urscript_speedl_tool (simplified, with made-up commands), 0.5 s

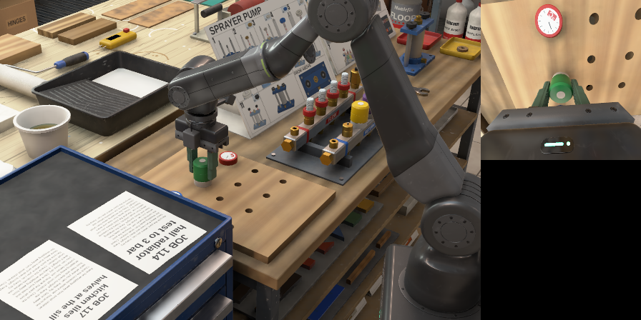R -79 793 1242, 0 100 0, 82 0 -58, 41. Base. Camera 846, 0 53 85, 100 0 0

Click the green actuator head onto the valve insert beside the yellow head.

speedl(in_tool([0.066, 0.043, -0.075, 0.00, 0.00, 0.00]), a=5)
rq_move(181)
set_base([0.000, 0.000, 0.000])
